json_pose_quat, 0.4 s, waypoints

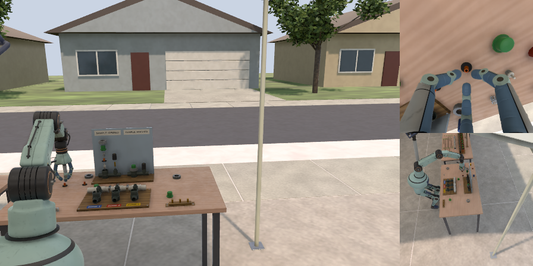R 613 156 46, 0 0 -100, 87 50 0, 24, tips 0 -20 146, 17 10 147, -17 10 147. Base. Camera -1051 -534 685, 97 -4 -23, -4 -100 -1
{"arm": {"position": [0.613, 0.156, 0.046], "rotation": [0.001, -0.501, -0.866, 0.001], "gripper": 0.024, "thumb": [0.000, -0.020, 0.146], "index": [0.017, 0.010, 0.147], "middle": [-0.017, 0.010, 0.147]}, "base": [0.000, 0.000, 0.000]}

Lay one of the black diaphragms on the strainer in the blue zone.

{"arm": {"position": [0.607, 0.158, 0.024]}}
